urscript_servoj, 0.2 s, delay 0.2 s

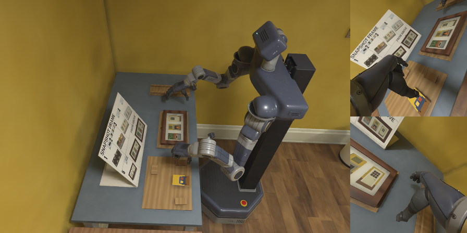R joints 66 37 -77 122 23 -90 29, 442 -212 881, 1 0 -100, 100 0 1, 96, tips 15 -18 120, 21 112 121, 4 112 122, -13 112 119, -29 110 98. L joints 48 27 -18 116 50 -109 -34, 422 272 929, 8 -6 -99, -82 56 -10, 57, tips 15 3 125, 15 -96 126, 6 -44 74, -10 -40 66, -21 -39 59. Torso joints 536. Base. Camera 480 993 1951, -2 -70 -72, -100 -2 4
servoj([1.1587, 0.6430, -1.3494, 2.1356, 0.4022, -1.5791, 0.5094]) # right
rq_move(0) # right
set_thumb([0.015, -0.018, 0.120]) # right
set_index([0.021, 0.112, 0.121]) # right
set_middle([0.004, 0.112, 0.122]) # right
set_ring([-0.013, 0.112, 0.119]) # right
set_little([-0.029, 0.110, 0.098]) # right
servoj([0.8379, 0.4626, -0.3209, 2.0231, 0.8661, -1.8997, -0.5856]) # left
rq_move(102) # left
set_thumb([0.015, 0.003, 0.125]) # left
set_index([0.015, -0.096, 0.126]) # left
set_middle([0.006, -0.044, 0.074]) # left
set_ring([-0.010, -0.040, 0.066]) # left
set_little([-0.021, -0.039, 0.059]) # left
set_torso([0.536])
set_base([0.000, 0.000, 0.0000])

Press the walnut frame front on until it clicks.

servoj([0.7470, 0.6684, -1.3337, 2.0704, 0.2265, -1.6722, 0.8048]) # right
set_thumb([0.015, -0.019, 0.120]) # right
set_index([0.021, 0.111, 0.120]) # right
servoj([0.8370, 0.4654, -0.3219, 2.0229, 0.8674, -1.9022, -0.5864]) # left
rq_move(104) # left
set_thumb([0.015, 0.002, 0.125]) # left
set_little([-0.021, -0.039, 0.060]) # left
